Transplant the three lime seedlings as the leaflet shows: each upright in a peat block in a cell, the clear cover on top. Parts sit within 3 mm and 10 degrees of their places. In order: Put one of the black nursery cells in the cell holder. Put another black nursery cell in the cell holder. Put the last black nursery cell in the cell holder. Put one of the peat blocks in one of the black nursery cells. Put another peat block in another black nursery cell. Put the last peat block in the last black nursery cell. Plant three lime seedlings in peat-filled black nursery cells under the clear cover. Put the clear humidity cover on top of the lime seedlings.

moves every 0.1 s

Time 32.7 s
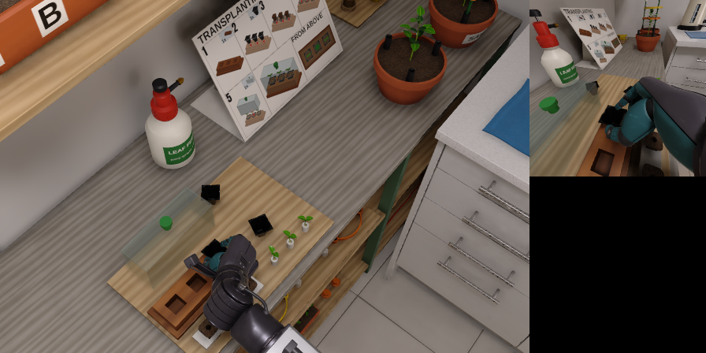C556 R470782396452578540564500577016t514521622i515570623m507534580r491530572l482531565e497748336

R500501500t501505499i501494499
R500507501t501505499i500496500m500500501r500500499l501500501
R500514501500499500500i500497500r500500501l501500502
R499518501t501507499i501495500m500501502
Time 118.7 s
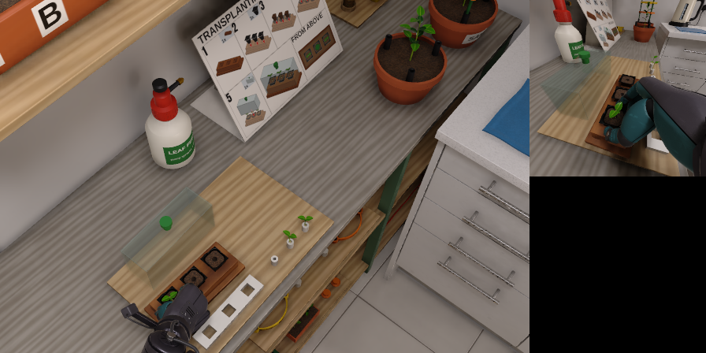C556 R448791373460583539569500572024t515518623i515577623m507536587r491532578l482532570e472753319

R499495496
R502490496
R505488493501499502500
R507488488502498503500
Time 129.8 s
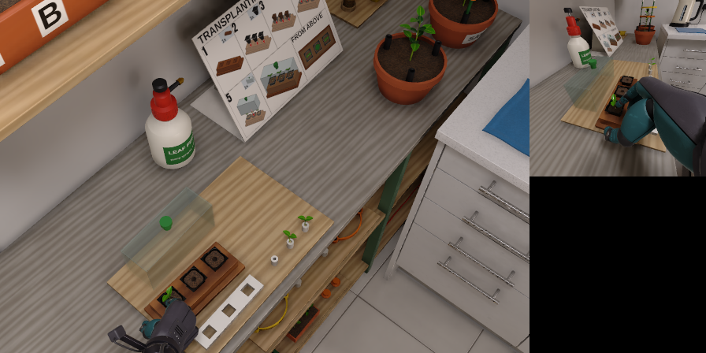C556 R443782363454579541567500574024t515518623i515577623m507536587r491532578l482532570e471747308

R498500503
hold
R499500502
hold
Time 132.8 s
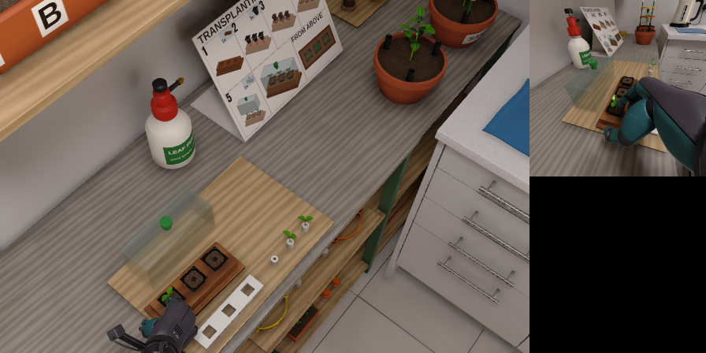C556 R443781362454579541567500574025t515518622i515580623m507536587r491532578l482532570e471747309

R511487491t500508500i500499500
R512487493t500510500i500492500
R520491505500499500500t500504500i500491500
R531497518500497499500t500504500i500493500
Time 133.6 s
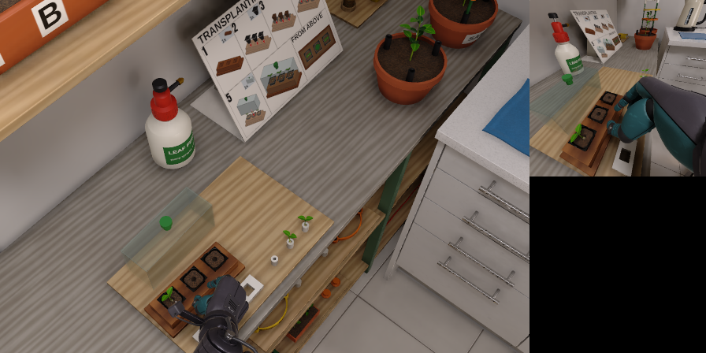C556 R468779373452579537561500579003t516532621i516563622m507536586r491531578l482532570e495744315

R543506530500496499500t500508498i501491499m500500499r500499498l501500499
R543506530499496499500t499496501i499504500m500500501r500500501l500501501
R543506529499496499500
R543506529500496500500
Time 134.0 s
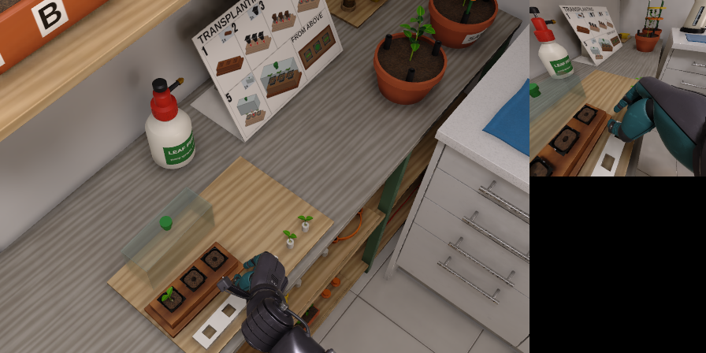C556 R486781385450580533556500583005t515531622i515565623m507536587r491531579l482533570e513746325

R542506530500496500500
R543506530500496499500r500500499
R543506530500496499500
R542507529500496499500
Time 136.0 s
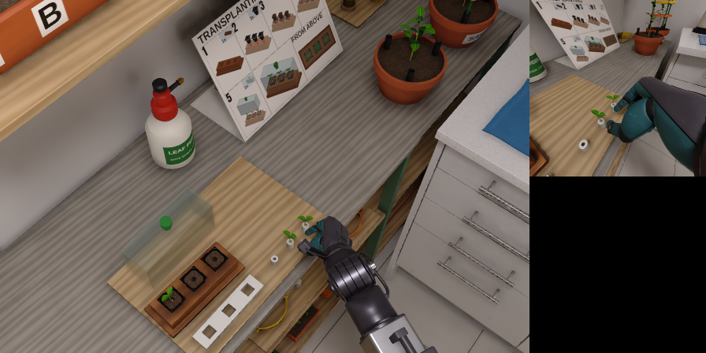C556 R517788406448581527546500589005t518529622i517565623m506533582r492529575l482531567e544752345

Ri504500500m499494490r500496491
Ri503500500m500497495
hold
hold
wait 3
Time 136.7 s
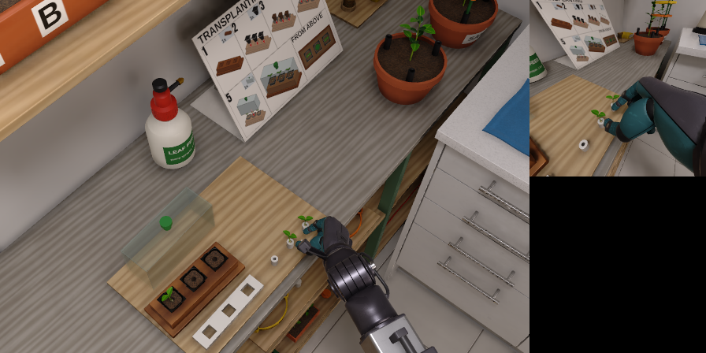C556 R517788406448581527546500589003t521529622i521565623m506529574r492526570l483528563e544752345

R494506504
R489513506
R486516507
R487516506
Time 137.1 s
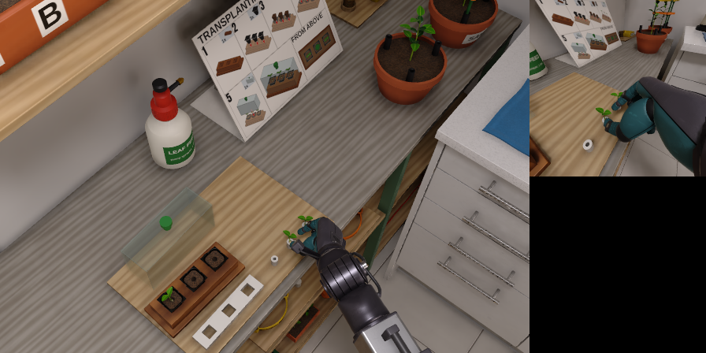C556 R514793408448581527546500589003t521529622i521565623m506528574r492526570l483528563e541755347

R490513505
R493510503
R496505502
hold
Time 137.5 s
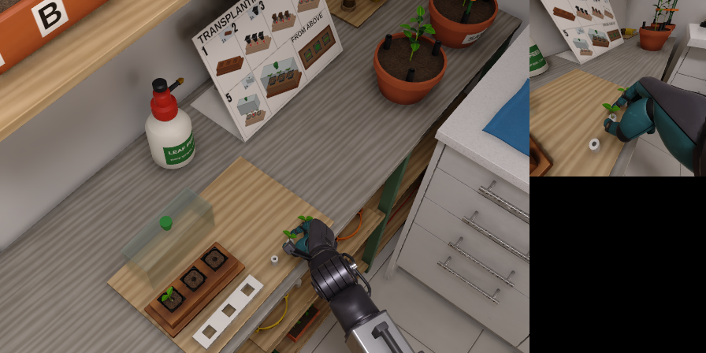C556 R510797410448581527546500589003t521529622i521565623m506528574r492526570l483528563e538759348

hold
hold
Rt500509501i500492499
hold
Ri500492499
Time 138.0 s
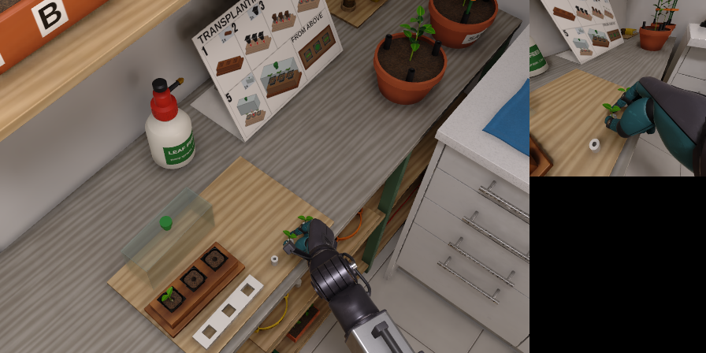C556 R510797410448581527546500589000t522536623i521558622m506528574r492526570l483528563e538759348

Ri500497500
hold
hold
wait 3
Rt500501500i500499500
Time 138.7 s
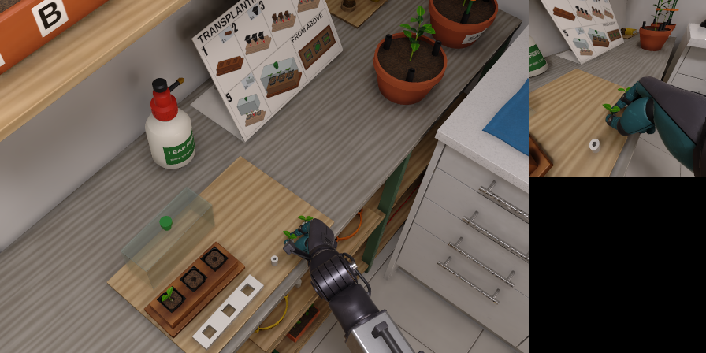C556 R510797410448581527546500589000t522538623i521556621m506528574r492526570l483528563e538759348

hold
hold
hold
hold
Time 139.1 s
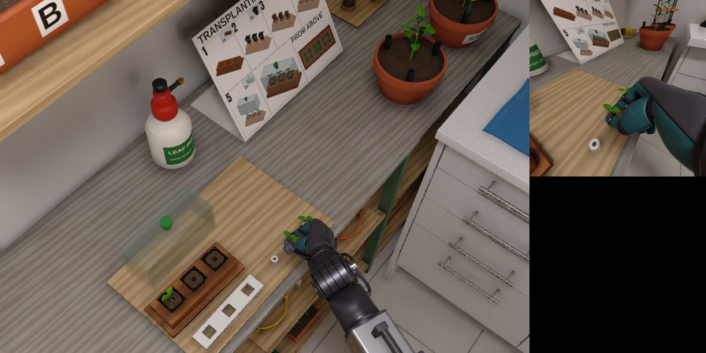C556 R510797410448581527546500589000t522539623i521556621m506528574r492526570l483528563e538759348

hold
hold
hold
hold
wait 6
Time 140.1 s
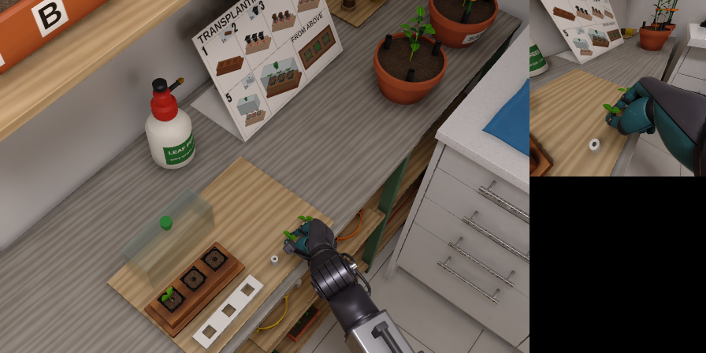C556 R510797410448581527546500589000t522539623i521556621m506528574r492526570l483528563e538759348

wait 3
R499496500
R499491500
R500488500
R500488500
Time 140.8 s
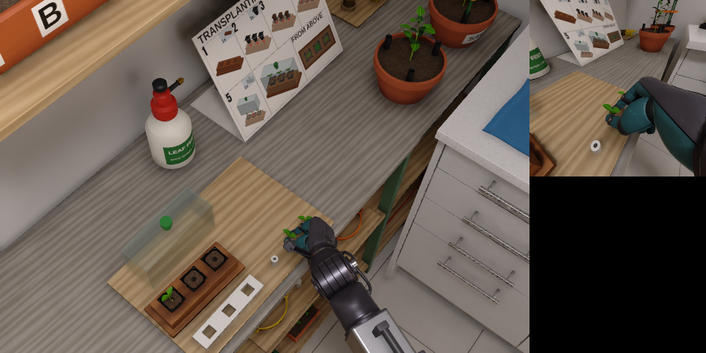C556 R510794409448581527546500589000t522539623i521556621m506528574r492526570l483528563e538756348

R499490501
R499493501
R500496500
hold
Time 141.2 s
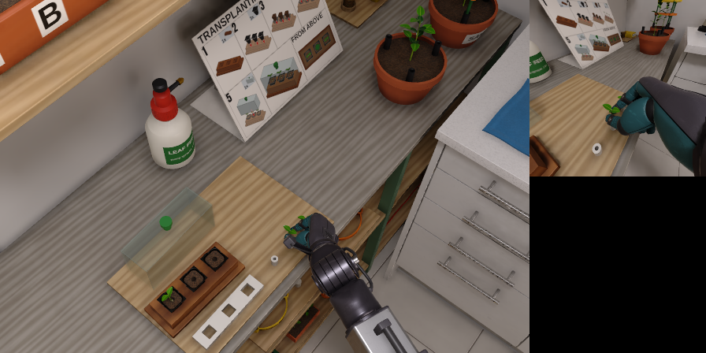C556 R510790409448581527546500589000t522539623i521556621m506528574r492526570l483528563e538754348

hold
R499500501
R498500501500499500500
R495496498500496500500
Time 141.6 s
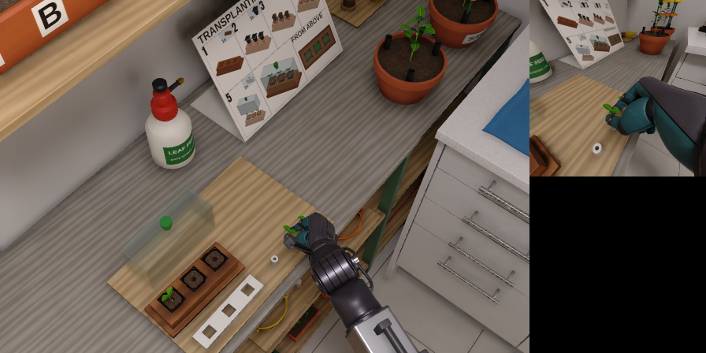C556 R510790409448581526545500589000t522539623i521556621m506528574r492526570l483528563e538753348

R490492496500492500500
R484491493500487500500
R480492492500483500500
R478493491500481500500
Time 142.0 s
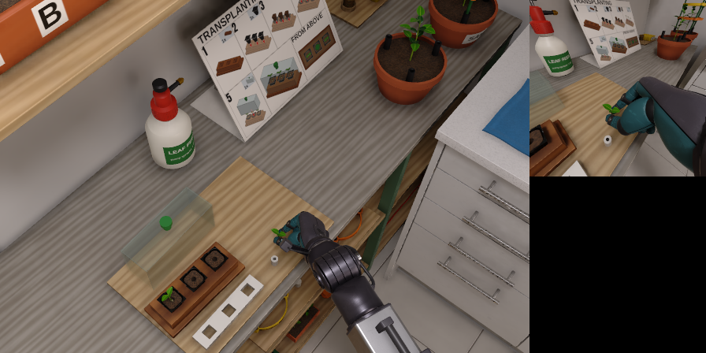C556 R503787406444581516527500596000t522539623i521556621m506528574r492526570l483528563e538751348

R478493491500480500500
R478493491500480501500
R477494491500481501500
R477494491500481501500
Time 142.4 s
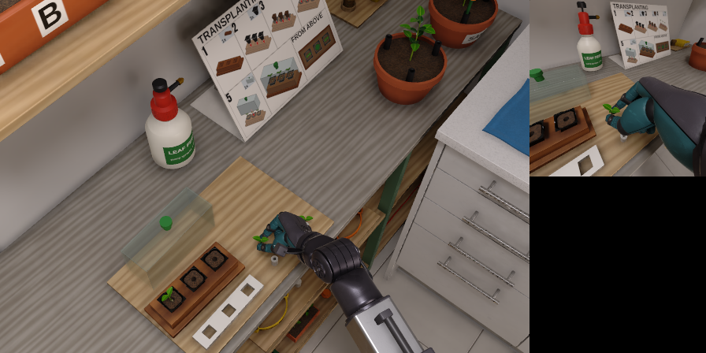C556 R494784401442581500500500600000t522539623i521556621m506528574r492526570l483528563e538748351

R477494491500481500500
R477494491500480500500
R476495491499480501500
R476494491499481501500
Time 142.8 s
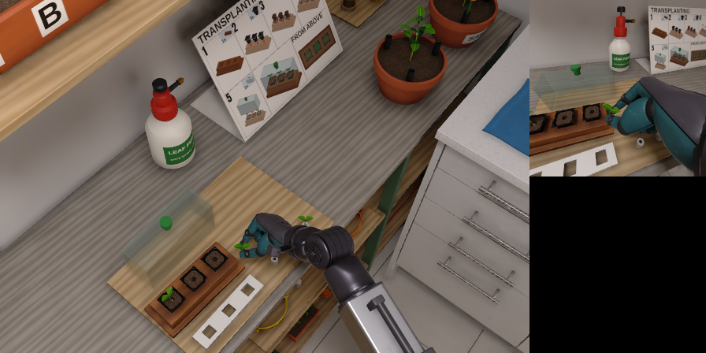C556 R485782397443581486475500597000t522539623i521556621m506528574r492526570l483528563e535746357

R476494491500481500500
R476494491500480500500
R476494491499480501500
R476494491499481501500
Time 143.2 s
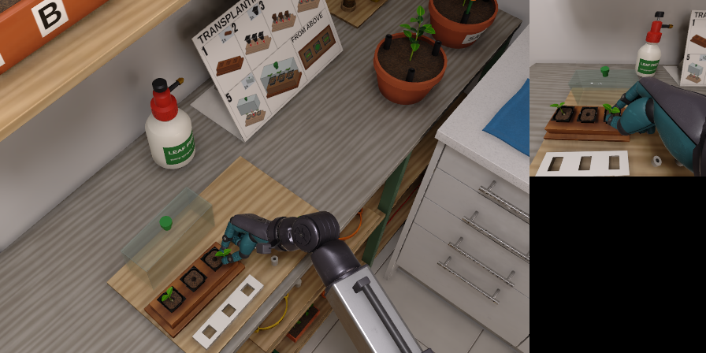C556 R474779392451581469446500584000t522539623i521556621m506528574r492526570l483528563e529744364

R476494491500481500500
R475495490500481500500
R475497490499481500500
R477501491499483500500
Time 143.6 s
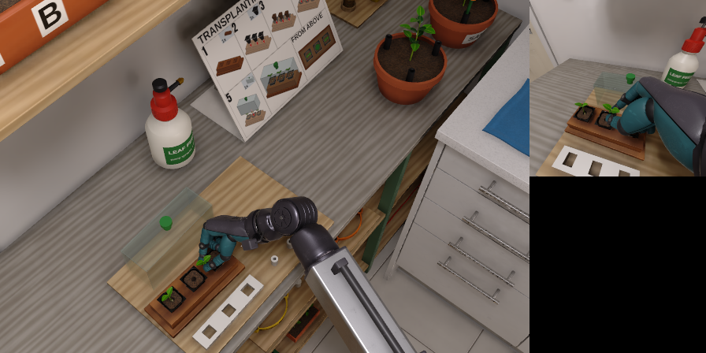C556 R464777388461581456426500567000t522539623i521556621m506528574r492526570l483528563e520742371

R480505493500485500500
R486508495500489501500
R493509498
R497507499499498500500
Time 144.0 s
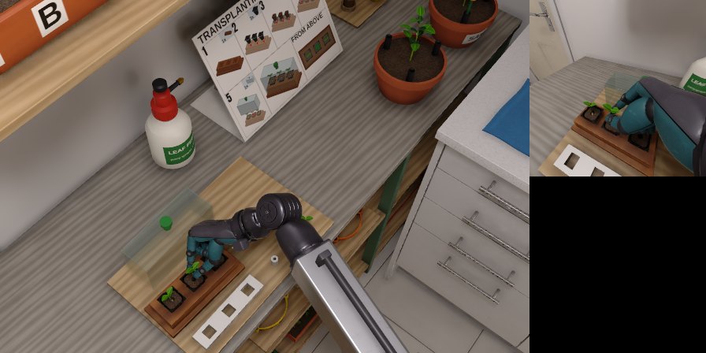C556 R460780386466581452418500557000t522539623i521556621m506528574r492526570l483528563e514744375

R499504500
R499502500
hold
hold
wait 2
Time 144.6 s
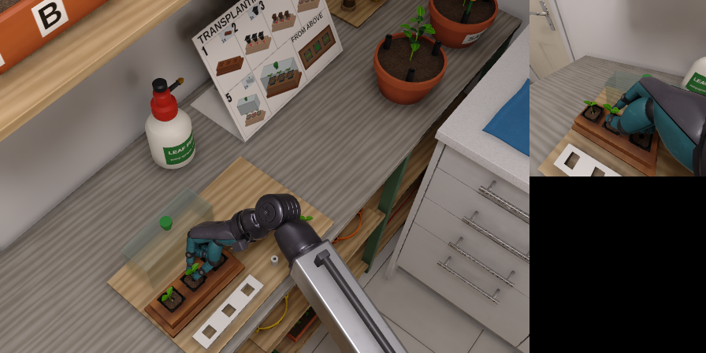C556 R459781385467581451417500556000t522539623i521556621m506528574r492526570l483528563e513745376

R500503501500499500500
R500506502
R500508502500499500500
R500507502
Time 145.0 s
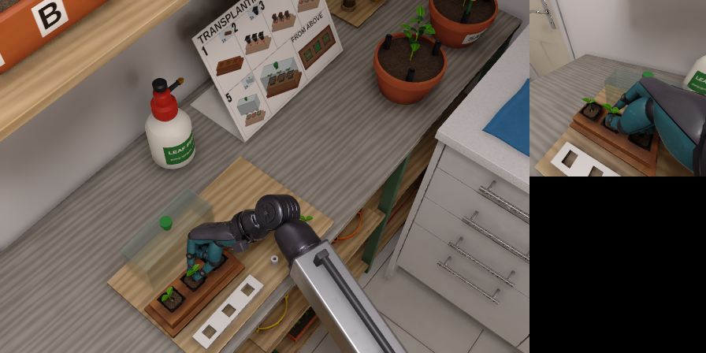C556 R459784386468581451417500555000t522539623i521556621m506528574r492526570l483528563e513747376

R500505501
R500504500
hold
R499502500
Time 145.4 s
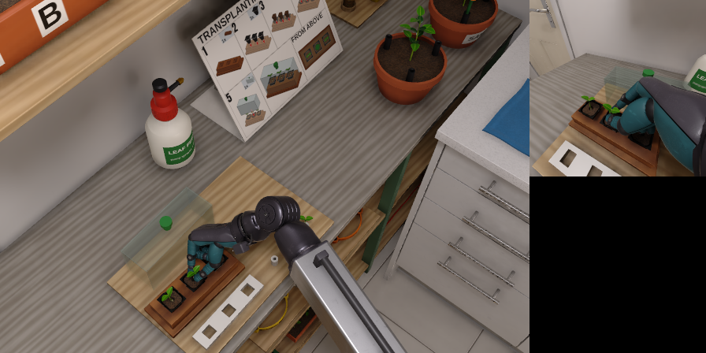C556 R460785386468581451417500555000t522539623i521556621m506528574r492526570l483528563e513749377

hold
hold
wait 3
R500504500
R500506500
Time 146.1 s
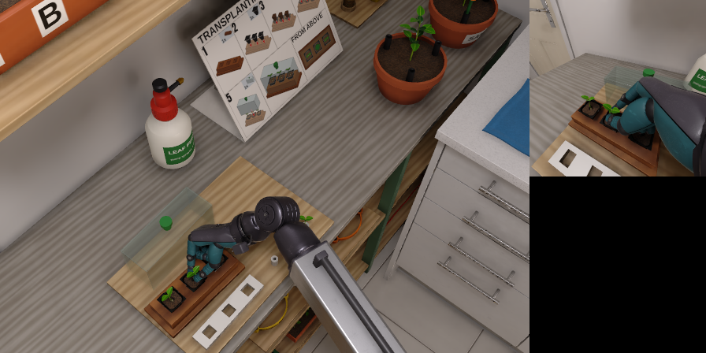C556 R459786386468581451417500555000t522539623i521556621m506528574r492526570l483528563e513749377

R500507501
R500507501
hold
hold
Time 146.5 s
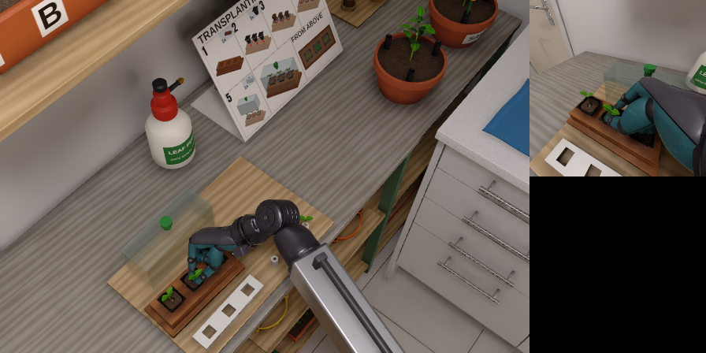C556 R459789386468581451417500555000t522539623i521556621m506528574r492526570l483528563e513752377

hold
hold
Rt501492499i500508501
Rt501490499
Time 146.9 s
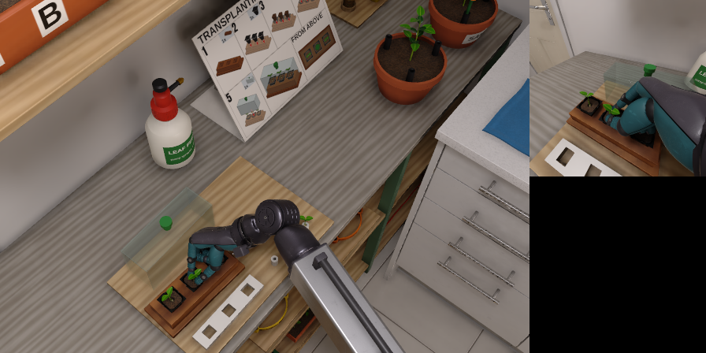C556 R459789386468581451417500555000t522536623i521559622m506528574r492526570l483528563e513751377

Ri500508501
hold
hold
hold
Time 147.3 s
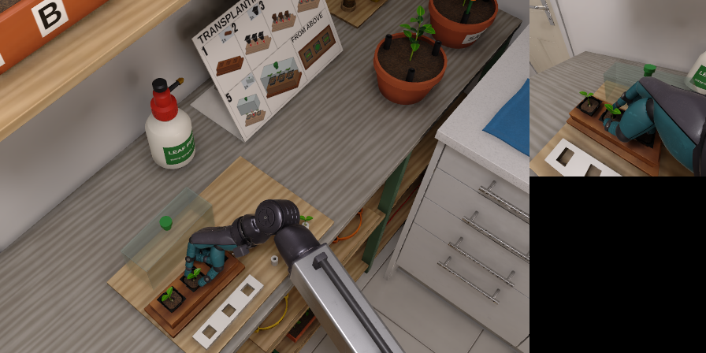C556 R459789386468581451417500555003t523529622i521565623m506528574r492526570l483528563e513751377

hold
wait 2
R499496500
R498491499
R498489498
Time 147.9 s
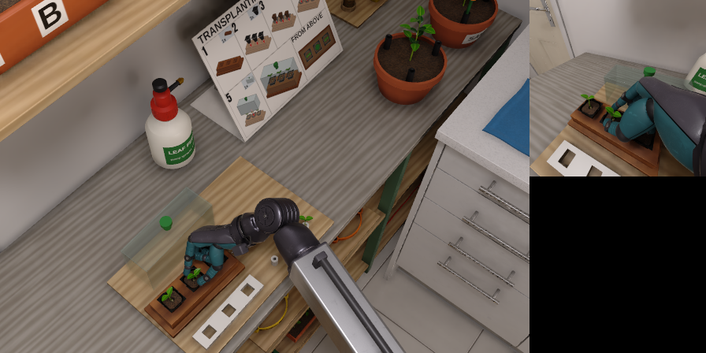C556 R459786386468581451417500555003t523529622i521565623m506528574r492526570l483528563e513750377

R498490497
R499493496
R500496496
R501499497
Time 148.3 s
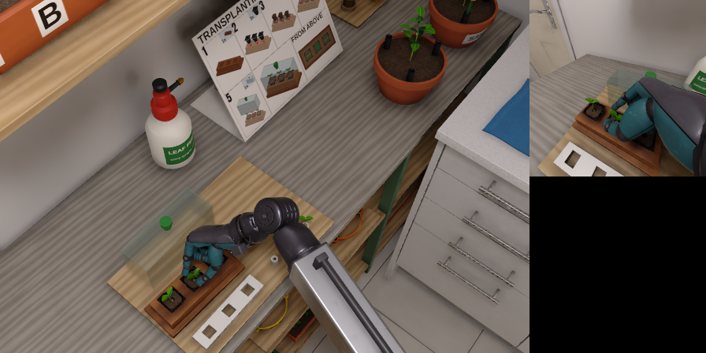C556 R459784384468581451417500555003t523529622i521565623m506528574r492526570l483528563e513747375

R502500499
hold
R500500500
R500500499
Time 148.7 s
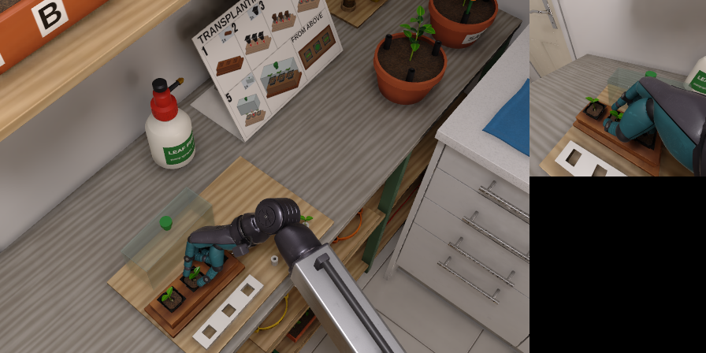C556 R459784384468581451417500555003t523529622i521565623m506528574r492526570l483528563e513747375

hold
hold
hold
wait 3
R498501504
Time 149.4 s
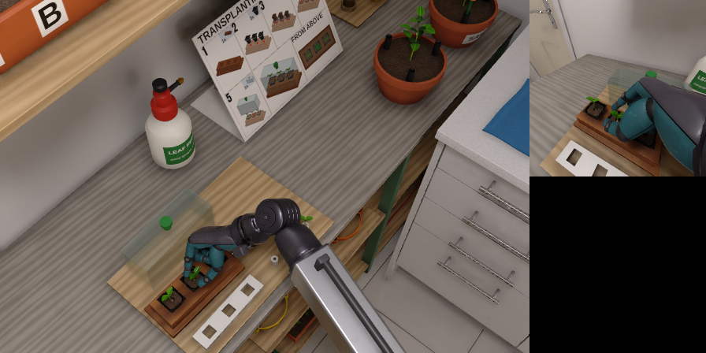C556 R460784384468581451417500555003t523529622i521565623m506528574r492526570l483528563e513747374

R497501508
R501501511
R507500511
R509500509
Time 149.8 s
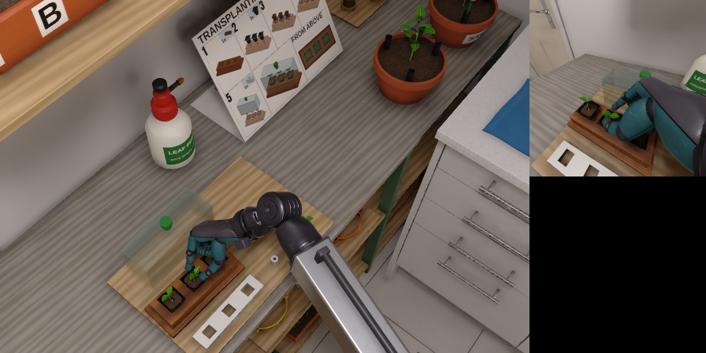C556 R461784388468581451417500555003t523529622i521565623m506528574r492526570l483528563e514747378

R508500506
R505500502
hold
R501500499
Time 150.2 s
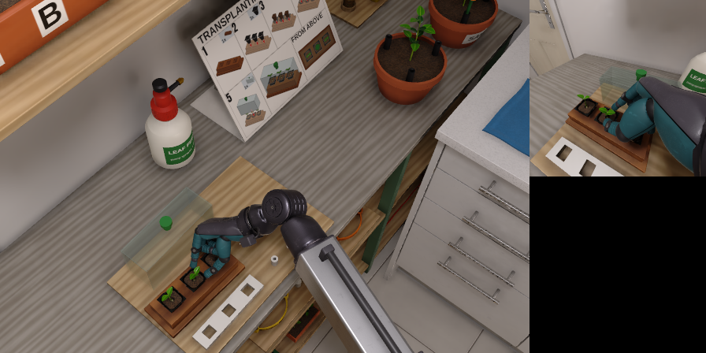C556 R463784389468581451417500555003t523529622i521565623m506528574r492526570l483528563e516747379

hold
hold
hold
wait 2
R500500500
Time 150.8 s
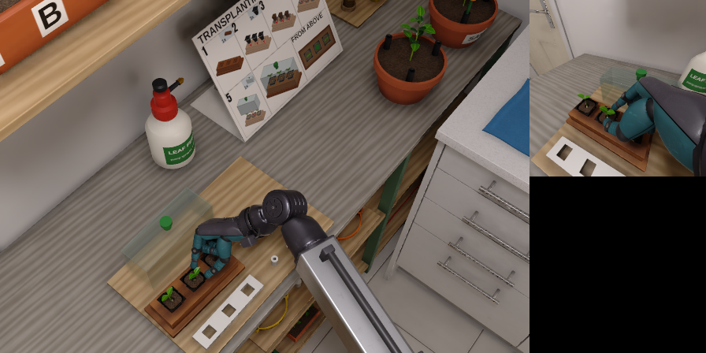C556 R463784389468581451417500555003t523529622i521565623m506528574r492526570l483528563e516747379

hold
hold
hold
R501495506
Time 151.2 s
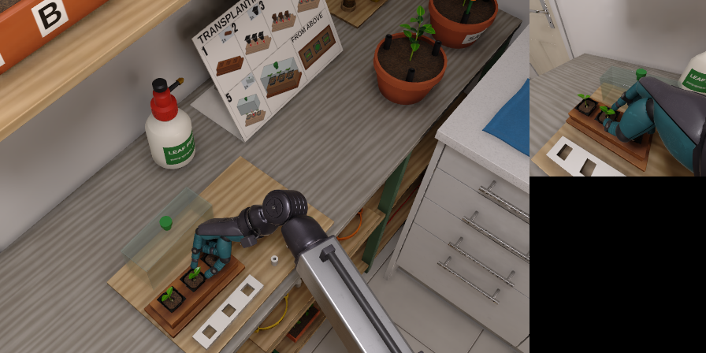C556 R463784389468581451417500555003t523529622i521565623m506528574r492526570l483528563e516747379

R503490512
R507486515500501500500
R512486515500504500500
R524492516500510500500
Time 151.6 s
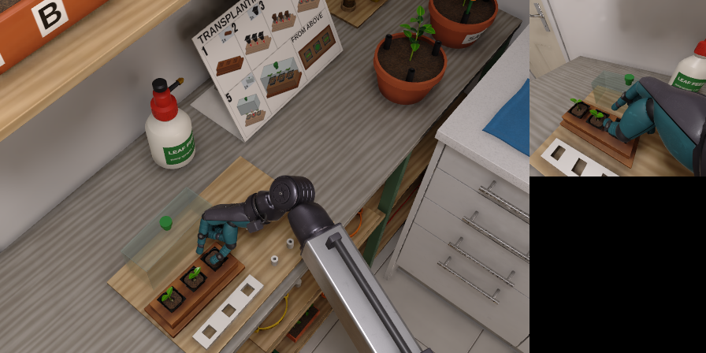C556 R467778395466581452419500559003t523529622i521565623m506528574r492526570l483528563e519743383

R536498517500516500500
R542502517500519500500
R542503517500520500500
R542504516500520500500
